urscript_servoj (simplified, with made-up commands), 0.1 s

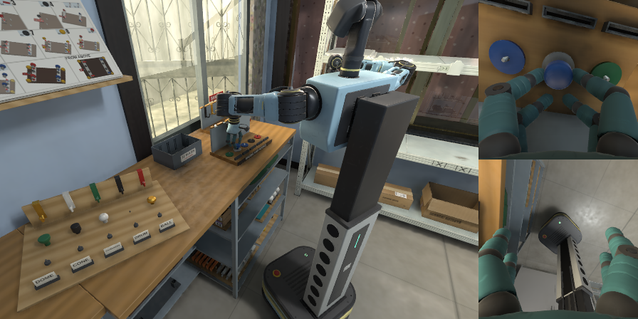R joints 124 84 -113 132 -80 96 1, 347 -302 270, 0 0 -100, -68 -73 0, 112, tips 19 -66 131, 19 66 131, -19 66 131, -19 -66 131. L joints 80 25 -103 64 -91 70 163, 562 159 56, 0 0 -100, -53 85 0, 28, tips 19 22 131, 19 -22 131, -19 -15 129, -19 13 129. Torso joints 825. Base. Camera -462 758 676, 73 -45 -52, -52 -85 0
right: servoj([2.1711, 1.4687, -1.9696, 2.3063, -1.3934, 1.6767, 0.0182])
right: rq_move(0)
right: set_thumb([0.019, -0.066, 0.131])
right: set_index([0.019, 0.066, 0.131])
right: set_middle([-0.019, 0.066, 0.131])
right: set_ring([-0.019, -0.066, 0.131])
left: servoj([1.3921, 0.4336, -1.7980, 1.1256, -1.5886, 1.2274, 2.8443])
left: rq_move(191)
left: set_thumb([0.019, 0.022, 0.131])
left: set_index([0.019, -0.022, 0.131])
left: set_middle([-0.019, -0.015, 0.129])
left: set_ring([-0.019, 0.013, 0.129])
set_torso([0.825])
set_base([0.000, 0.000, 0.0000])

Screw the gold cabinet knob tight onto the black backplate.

left: servoj([1.3918, 0.4237, -1.7967, 1.1138, -1.5867, 1.2311, 2.7200])
left: rq_move(227)
left: set_thumb([0.019, 0.005, 0.124])
left: set_index([0.019, 0.004, 0.120])
left: set_middle([-0.019, 0.003, 0.121])
left: set_ring([-0.019, -0.004, 0.120])
